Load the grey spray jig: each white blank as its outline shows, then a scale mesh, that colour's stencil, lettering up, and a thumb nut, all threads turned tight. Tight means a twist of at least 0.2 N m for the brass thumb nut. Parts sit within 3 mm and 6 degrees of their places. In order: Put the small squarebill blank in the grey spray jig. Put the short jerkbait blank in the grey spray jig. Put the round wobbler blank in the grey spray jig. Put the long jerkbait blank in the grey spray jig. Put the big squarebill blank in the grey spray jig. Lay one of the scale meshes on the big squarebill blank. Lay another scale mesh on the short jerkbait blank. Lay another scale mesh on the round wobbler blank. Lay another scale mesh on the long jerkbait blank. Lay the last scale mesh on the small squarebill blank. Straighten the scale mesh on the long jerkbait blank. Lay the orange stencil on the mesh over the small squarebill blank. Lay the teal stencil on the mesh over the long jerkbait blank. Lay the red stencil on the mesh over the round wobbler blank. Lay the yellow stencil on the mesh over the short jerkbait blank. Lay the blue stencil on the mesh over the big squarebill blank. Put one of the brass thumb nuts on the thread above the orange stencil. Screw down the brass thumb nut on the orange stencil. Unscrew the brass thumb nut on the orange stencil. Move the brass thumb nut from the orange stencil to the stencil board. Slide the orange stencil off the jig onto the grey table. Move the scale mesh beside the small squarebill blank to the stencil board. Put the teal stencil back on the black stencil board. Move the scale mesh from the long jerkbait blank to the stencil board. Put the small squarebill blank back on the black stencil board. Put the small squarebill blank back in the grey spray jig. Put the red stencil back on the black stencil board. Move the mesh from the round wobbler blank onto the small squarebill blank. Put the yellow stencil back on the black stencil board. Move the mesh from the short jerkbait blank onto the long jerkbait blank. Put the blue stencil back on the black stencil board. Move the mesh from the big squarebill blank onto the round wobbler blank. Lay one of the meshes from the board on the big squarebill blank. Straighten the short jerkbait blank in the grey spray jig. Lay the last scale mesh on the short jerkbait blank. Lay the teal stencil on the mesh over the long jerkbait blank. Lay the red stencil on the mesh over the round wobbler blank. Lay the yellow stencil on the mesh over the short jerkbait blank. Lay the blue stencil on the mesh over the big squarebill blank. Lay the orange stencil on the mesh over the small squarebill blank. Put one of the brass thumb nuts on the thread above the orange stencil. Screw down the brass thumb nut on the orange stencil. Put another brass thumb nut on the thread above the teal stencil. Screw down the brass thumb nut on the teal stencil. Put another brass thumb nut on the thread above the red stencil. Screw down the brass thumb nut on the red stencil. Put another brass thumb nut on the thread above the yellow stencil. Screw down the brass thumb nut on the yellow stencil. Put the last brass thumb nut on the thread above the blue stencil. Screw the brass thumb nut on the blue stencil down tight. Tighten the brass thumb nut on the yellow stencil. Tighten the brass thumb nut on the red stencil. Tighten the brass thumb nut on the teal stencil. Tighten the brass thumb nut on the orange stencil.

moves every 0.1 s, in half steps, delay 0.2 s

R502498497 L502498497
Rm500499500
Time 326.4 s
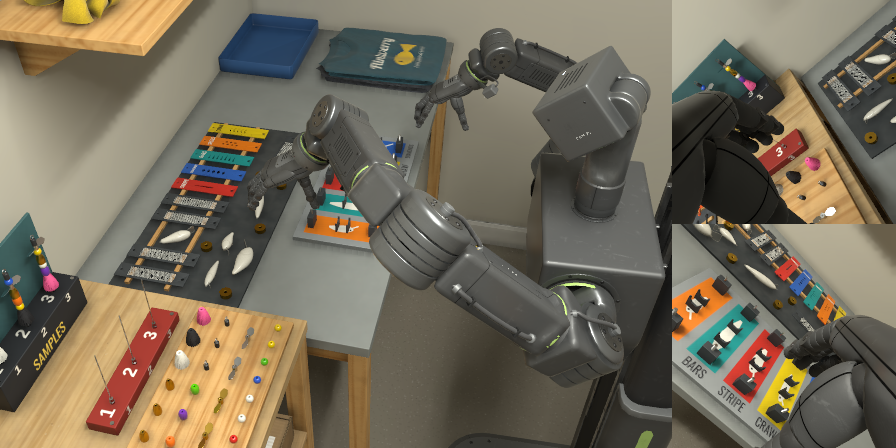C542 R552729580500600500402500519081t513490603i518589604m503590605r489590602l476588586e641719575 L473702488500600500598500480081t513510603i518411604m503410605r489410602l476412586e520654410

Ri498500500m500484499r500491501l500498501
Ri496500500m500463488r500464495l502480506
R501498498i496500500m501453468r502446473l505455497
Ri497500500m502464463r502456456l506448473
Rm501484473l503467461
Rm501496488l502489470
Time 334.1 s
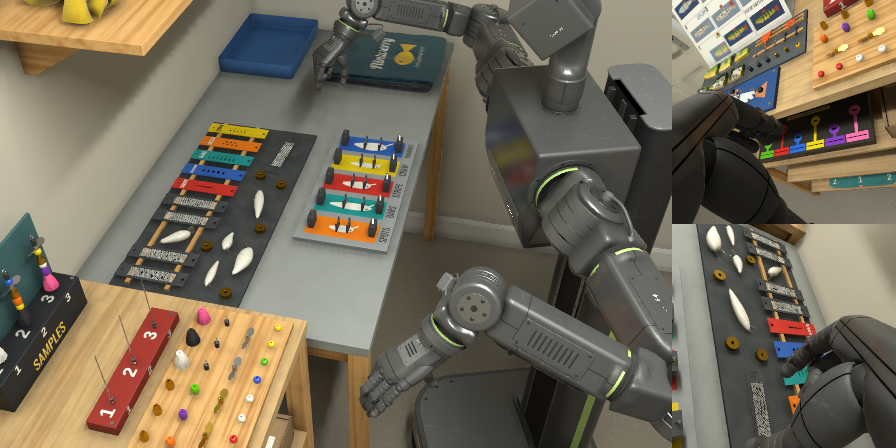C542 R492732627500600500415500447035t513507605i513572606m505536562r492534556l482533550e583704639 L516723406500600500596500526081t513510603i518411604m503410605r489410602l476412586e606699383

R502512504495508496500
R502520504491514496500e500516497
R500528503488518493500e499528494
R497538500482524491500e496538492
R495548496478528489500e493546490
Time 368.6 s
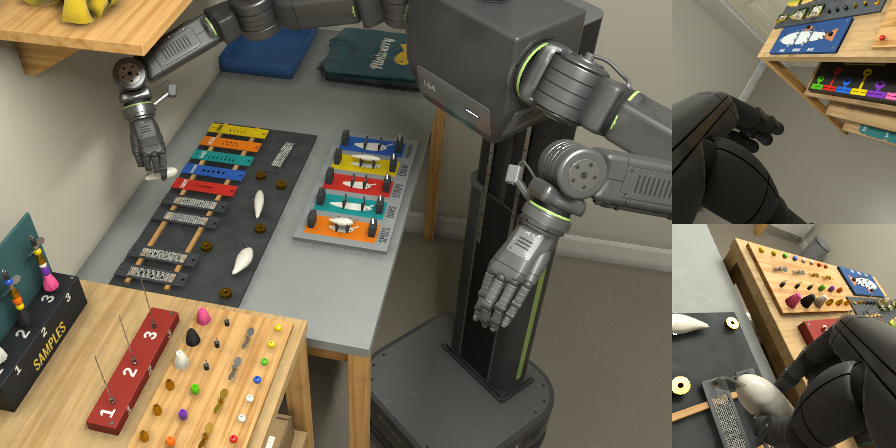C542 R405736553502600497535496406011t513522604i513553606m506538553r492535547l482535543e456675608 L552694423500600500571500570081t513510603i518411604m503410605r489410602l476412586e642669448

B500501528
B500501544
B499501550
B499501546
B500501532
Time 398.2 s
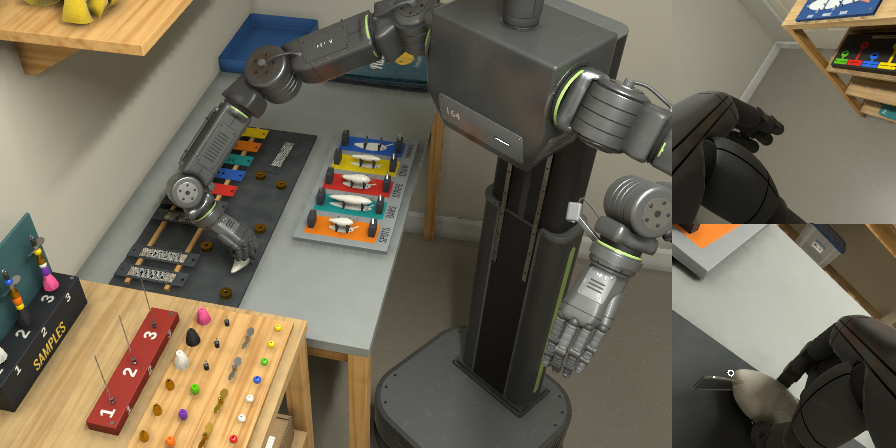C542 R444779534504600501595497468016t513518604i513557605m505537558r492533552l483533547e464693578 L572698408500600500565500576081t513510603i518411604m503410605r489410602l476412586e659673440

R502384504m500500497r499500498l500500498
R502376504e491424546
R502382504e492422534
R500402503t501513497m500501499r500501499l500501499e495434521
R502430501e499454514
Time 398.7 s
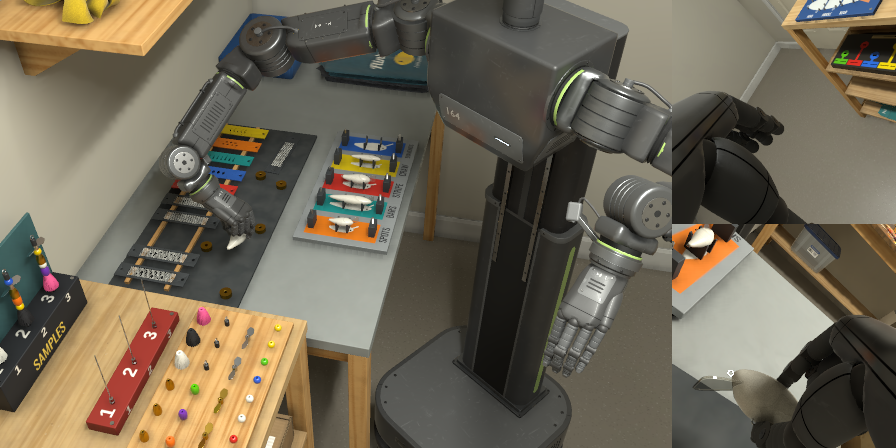C542 R444757534503600500595497468016t513518604i513557605m505537554r492533549l482533544e462678588 L572698408500600500565500576081t513510603i518411604m503410605r489410602l476412586e659673440

R502458501
R502480501
Rt501512497r500501499l500501499
hold
hold
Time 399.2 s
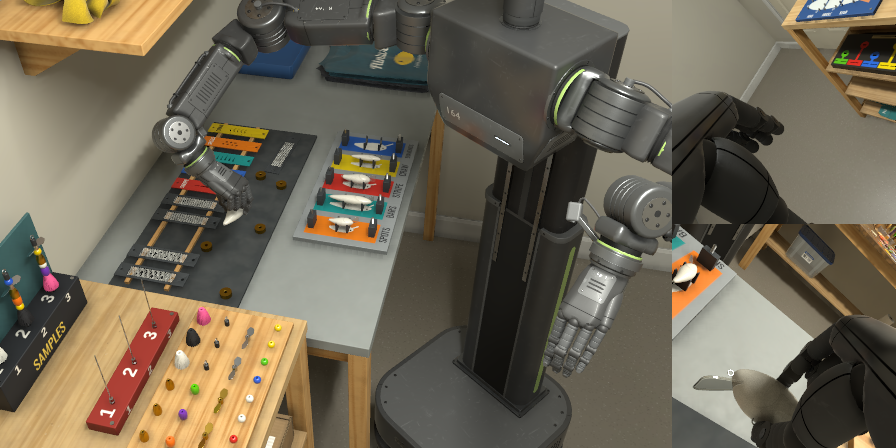C542 R444746534504600500595497468017t513518604i513557605m505537553r492534548l482534544e461672590 L572698408500600500565500576081t513510603i518411604m503410605r489410602l476412586e659673440

B500499499
B500496489
Rm500500499r500501499 L500498503 B500489472
B500483457
B501480451
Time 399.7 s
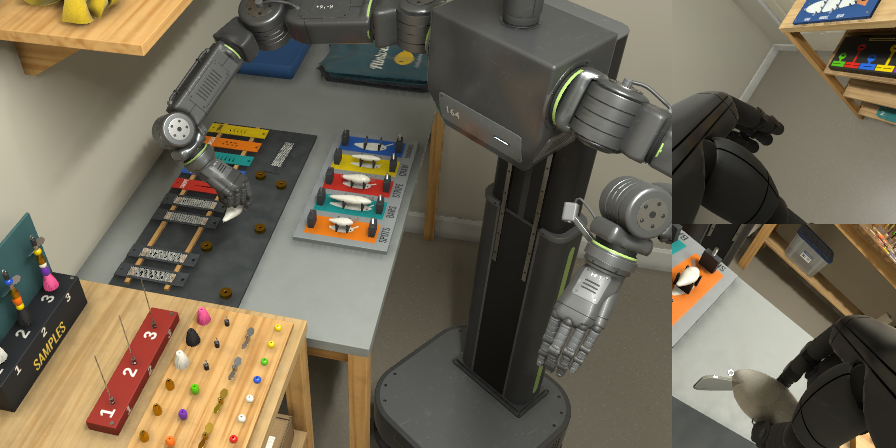C542 R443745540503600501593497464017t513518604i513557605m505538553r492535547l482535543e462672596 L566699409500600500568500573081t513510603i518411604m503410605r489410602l476412586e654673438

B501482455
B500487468
hold
hold
hold
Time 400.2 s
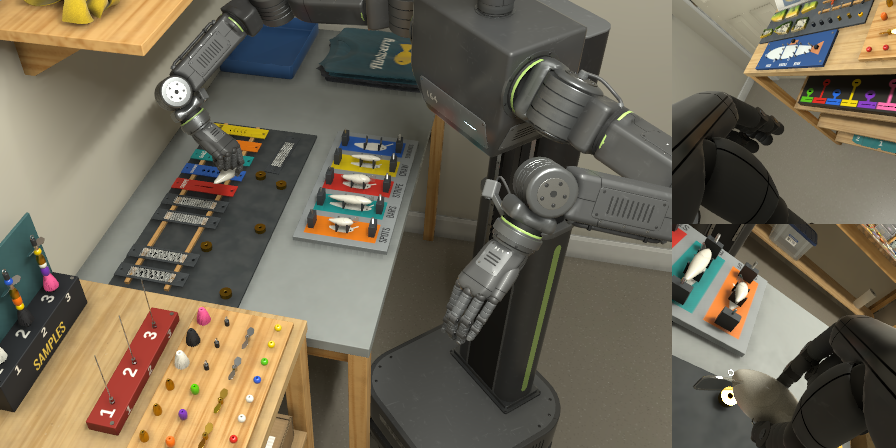C542 R437746568504600499588496452017t513518604i513557605m505537552r492536547l482535543e465672619 L541697421501600499577500563081t513510603i518411604m503410605r489410602l476412586e634673436

hold
hold
hold
hold
hold
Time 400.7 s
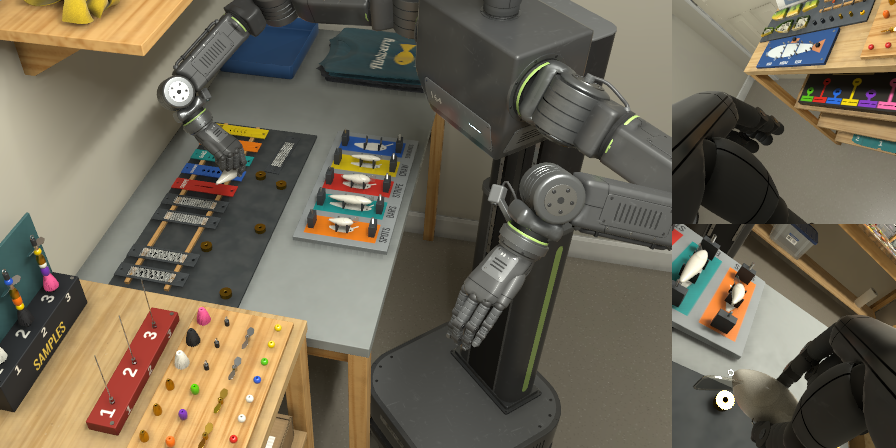C542 R438746565504600500588497452017t513518604i513557605m505537552r492536547l482535543e465672618 L543698419500600500577500564081t513510603i518411604m503410605r489410602l476412586e635673436

hold
hold
hold
hold
Rt502513498i501489498
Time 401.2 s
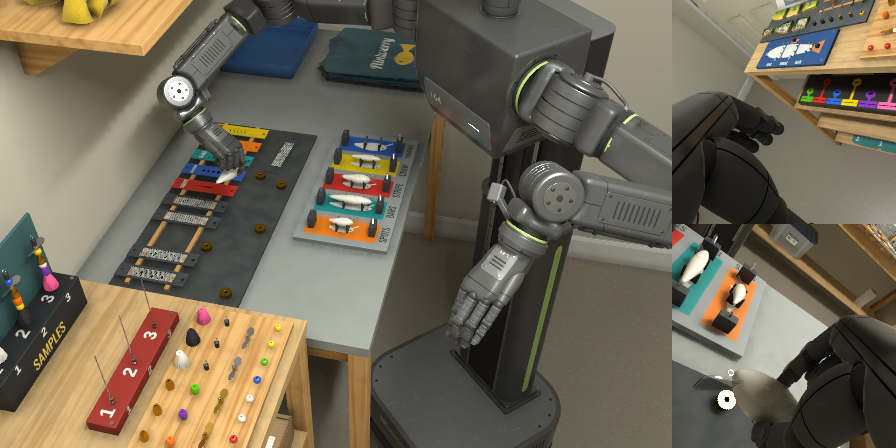C542 R438745565504600500588497452017t513518604i513557605m505537552r492536547l482535543e465672618 L543698419500600500577500564081t513510603i518411604m503410605r489410602l476412586e635673436

R502504501 L503504502
R502518501e500518497 L502518501e498518499
R502536501e498536496 L502536501e500532500
R502550501e498548496 L502550501e500542500
R502556501e500554497 L502556501e500548500
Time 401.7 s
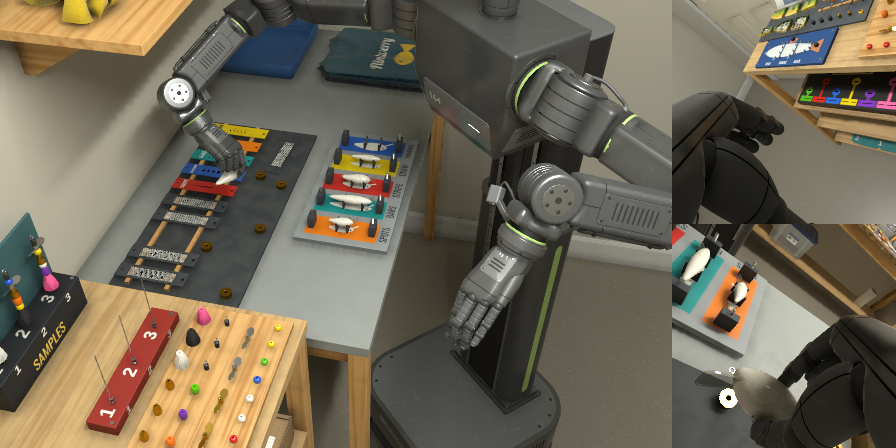C542 R438748566504600500588497452016t514519605i512558606m505537552r492536547l482535543e465675617 L543701419500600500577500564081t513510603i518411604m503410605r489410602l476412586e635675436

R502552501e498552499 L502552501e500550500
R502548501t500511497i502487496e500552500 L502548501e498552499
R502540501e500546500 L502540501e498550496
R502526501e500534503 L502526501e495538496
hold
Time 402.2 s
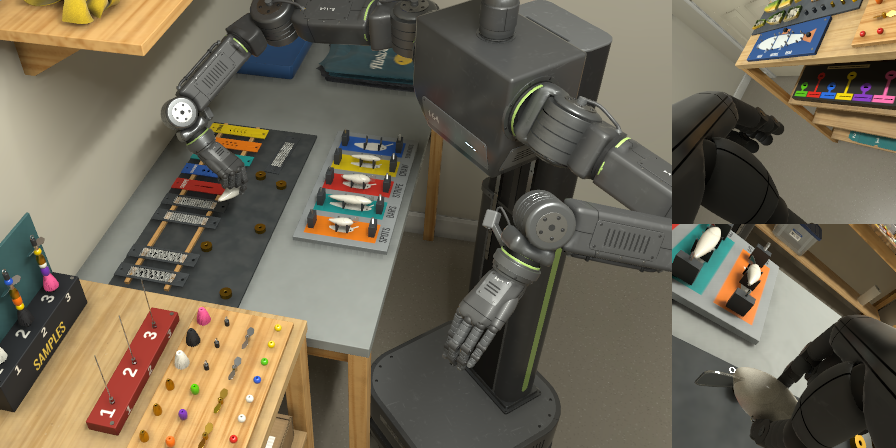C542 R438760566504600500588497452017t514518604i513557605m505537552r492536547l482535543e465686617 L543712419500600500577500564081t513510603i518411604m503410605r489410602l476412586e635686436

hold
Ri501489497
hold
hold
R502488501
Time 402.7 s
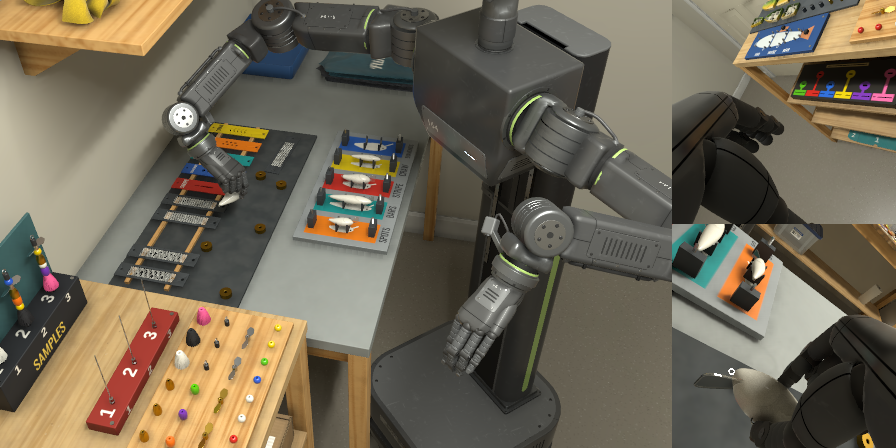C542 R438761566504600500588497452017t514518604i512557605m505537552r492536547l482535543e465688618 L543714419500600500577500564081t513510603i518411604m503410605r489410602l476412586e635689436

R503478502
R508476506500502500500
R518484513500504500500e509488522
R536492529500508500500e521486543
R556498549500516500500
